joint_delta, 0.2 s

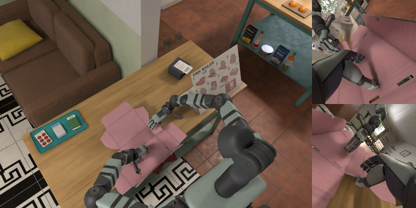R joints 83 27 50 60 -5 -48 -110, 548 -95 882, 1 31 -95, -1 95 31, 35, tips 12 14 105, 18 61 105, 3 61 105, -10 62 102. L joints 72 37 75 92 30 -2 -118, 453 63 833, 1 -2 -100, -21 98 -2, 81, tips 13 7 103, 18 -86 105, 3 -87 105, -10 -87 102. Torso joints 817. Base. Camera 47 333 2120, 42 -36 -83, -59 -81 5

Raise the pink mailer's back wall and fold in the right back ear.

R540489462546514544478505t500490499i500494500m500495500r500495500 L494493493488505500499485t501497501i500501500m501512501r500500500
